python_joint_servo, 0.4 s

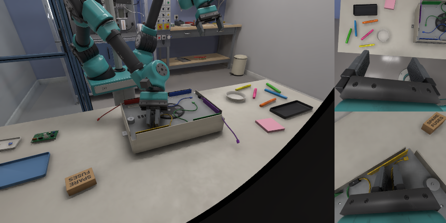R joints -11 56 95 -109 50 -50, 813 -138 84, 65 -43 -62, -55 -84 0, 17. L joints -3 4 126 -55 20 -154, 555 326 317, 61 -2 -79, -25 -95 -17, 94. Camera 1254 -341 422, -74 43 -52, 51 86 -1
right.servo_j([-0.183, 0.974, 1.653, -1.895, 0.873, -0.871])
right.gripper.move(0.017)
left.servo_j([-0.053, 0.065, 2.203, -0.968, 0.353, -2.680])
left.gripper.move(0.094)

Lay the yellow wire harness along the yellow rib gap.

right.servo_j([-0.181, 0.978, 1.651, -1.897, 0.870, -0.869])
right.gripper.move(0.000)
